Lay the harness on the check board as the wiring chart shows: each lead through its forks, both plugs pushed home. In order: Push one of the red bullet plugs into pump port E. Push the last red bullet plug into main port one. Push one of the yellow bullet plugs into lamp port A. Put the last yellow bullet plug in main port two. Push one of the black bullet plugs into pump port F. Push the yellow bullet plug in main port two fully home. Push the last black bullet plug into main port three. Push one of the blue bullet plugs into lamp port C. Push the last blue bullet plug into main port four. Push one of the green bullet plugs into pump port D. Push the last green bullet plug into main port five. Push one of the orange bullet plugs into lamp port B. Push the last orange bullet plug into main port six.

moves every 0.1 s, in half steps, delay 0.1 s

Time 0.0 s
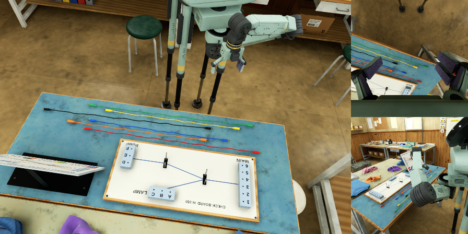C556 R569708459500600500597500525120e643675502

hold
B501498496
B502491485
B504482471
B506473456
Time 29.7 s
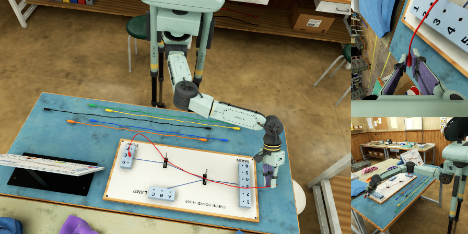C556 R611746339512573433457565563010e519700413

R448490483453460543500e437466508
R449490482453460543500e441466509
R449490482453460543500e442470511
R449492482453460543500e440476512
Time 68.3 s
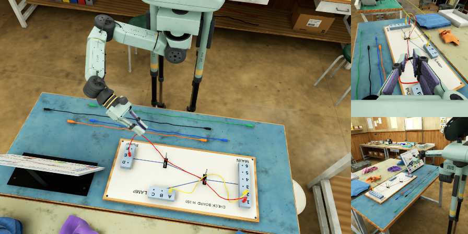C556 R470720385575551458455492411022e425688502

R372522555503488529500e503490523
R369524555503488529500e504490517
R369526555503488529500e503492510
R369528555504488530500e503492507
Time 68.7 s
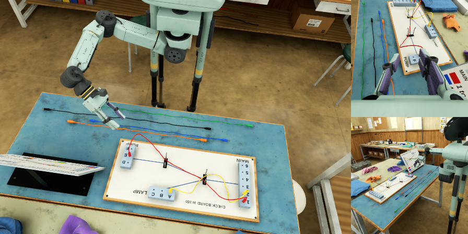C556 R444725397567565464465485408050e425687506

R368528556505490532500e503492503
R371528553507490531500e503494497
R371530553507492531500e502494493
R372530552508492532500e502494490
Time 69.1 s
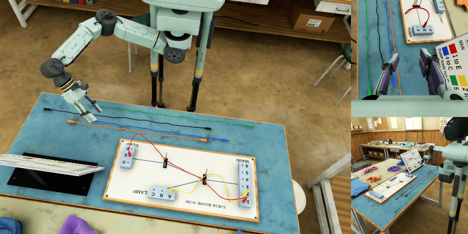C556 R417731408553579471474482405050e426686506

R369530555509492534500e501494486
R369528552511494535500
R368526553512496537500
R368522553513496538500
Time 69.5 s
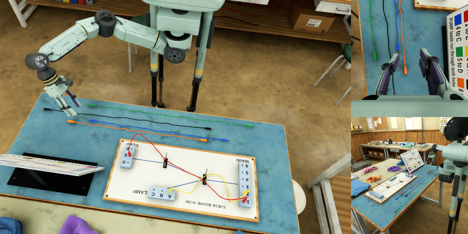C556 R390736419534591478483483403050e426686503

R372518552514496540500
R372516555517498540500
R382514552519498539500
R393512548517498537500
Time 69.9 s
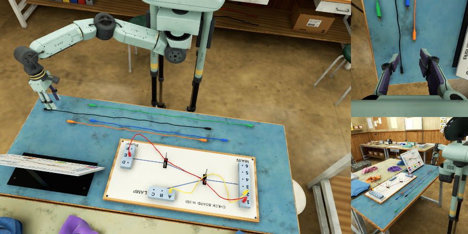C556 R364740430509599489489490401050e425686497

R417516537515498531500e503494482
R445522524512500521500
R469522512509500514500
R488516504
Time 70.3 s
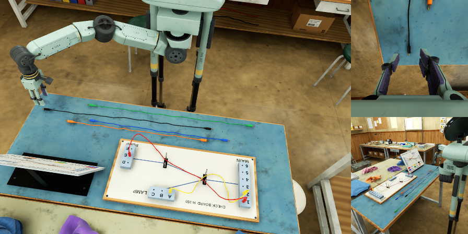C556 R352743435495600497490497401050e426686494

R500508500
R503504500500500500500
R500502500
hold
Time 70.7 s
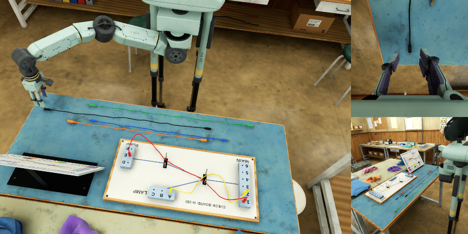C556 R352745436493600498490497400050e426687495

hold
R502504499500500500469
R506528498501500502500
R509554498504500505500
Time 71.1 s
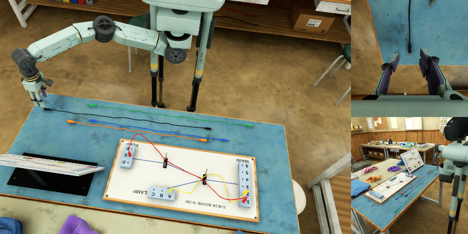C556 R352746435493600498490497400049e425687495

R510568497504500505500
R509568495503500503500
R505554496
R502538499501500502500
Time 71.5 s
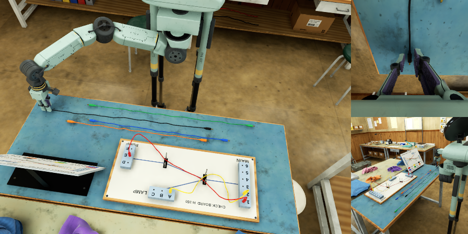C556 R354760435490600500490500400019e424690497

R501518502
R500506500
hold
R500504500500500500481
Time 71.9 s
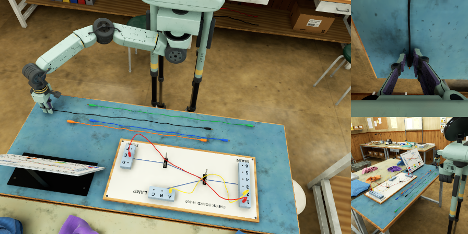C556 R354762435490599501490500400019e424692498

hold
hold
R500504503502500499500
hold
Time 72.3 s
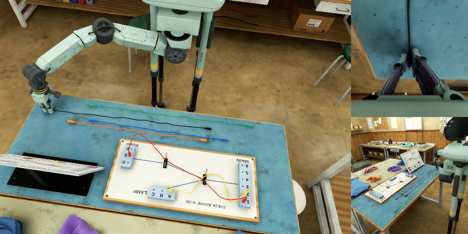C556 R354763434490599500490499400011e424692498

hold
hold
hold
hold
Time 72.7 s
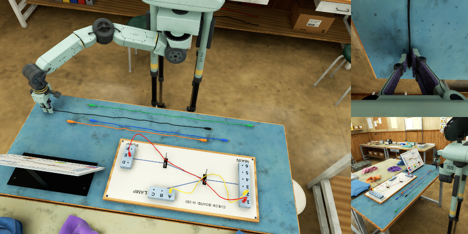C556 R354763434490599501491500400010e424692497

hold
R498478501493496495500
R506452501487490487500
R536434499481486474500
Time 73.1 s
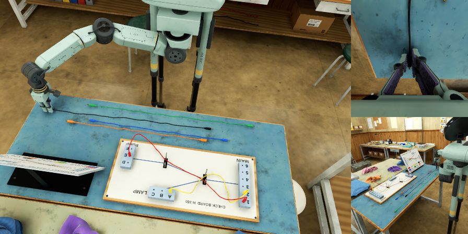C556 R354760435492600498492497400010e424692498

R573438495480484462500
R605448492482484455500
R622458491485486453500
R628462489487490452500e502500534
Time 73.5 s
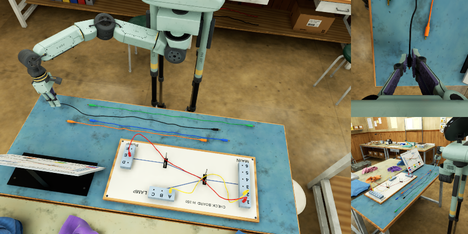C556 R370748434518597485501485401010e424690504

R630462485488492450500e500504528
R628460476488496448500e498516523
R621462469490502446500e495524517
R618464461490506444500e494534515
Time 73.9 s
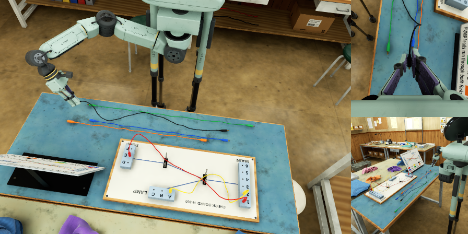C556 R400739429554581477496475403010e424692512

R614466454490508444500e493536511
R607470444492512445500
R604474434492518445500
R598480423493522447500
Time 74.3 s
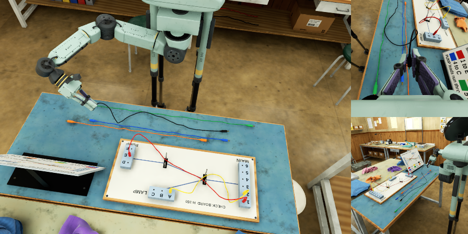C556 R423732417578553467478474406010e423700514

R591484419495526450500e493554503
R591490409499528452500e496548501
R590498404502530455500e496546495
R588508403503530462500
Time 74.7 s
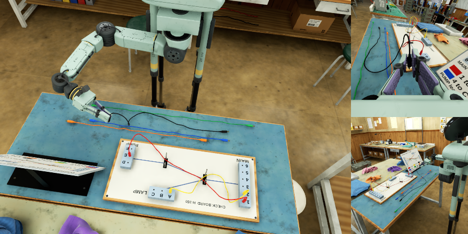C556 R441730399584525451454484413010e422710514

R591516406506530467500
R585528421507524474500
R573540438508518481500e499536483
R548548464504512489500e500530484
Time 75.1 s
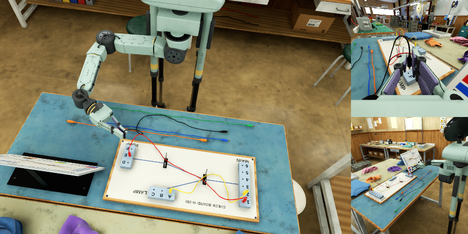C556 R458736382578511438438498422010e421720509

R526550487
R509538498
R501522502
R500510503
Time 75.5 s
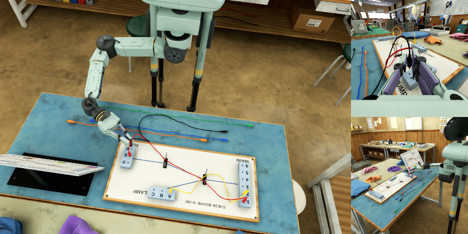C556 R462743380576510436436500423010e421724509

hold
hold
hold
R499508498
R500514497
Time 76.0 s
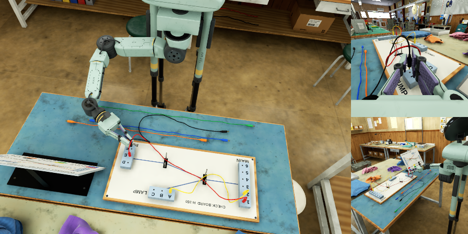C556 R462744381577511436436500423010e421724509

R502516499
R500514500
R498512501
R500512500
